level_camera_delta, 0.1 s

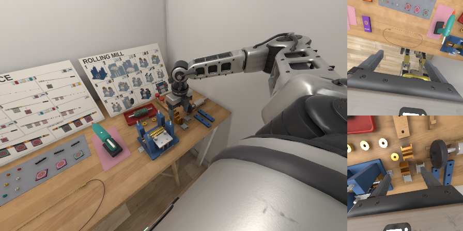R 25 396 397, 0 100 0, 77 0 64, 80. L -353 112 18, 0 100 0, 76 0 64, 110. Base. Head -40 46. Camera 464, 0 72 69, 100 0 0

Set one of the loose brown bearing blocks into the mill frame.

R499508500500500500460 L500500500 B500500500
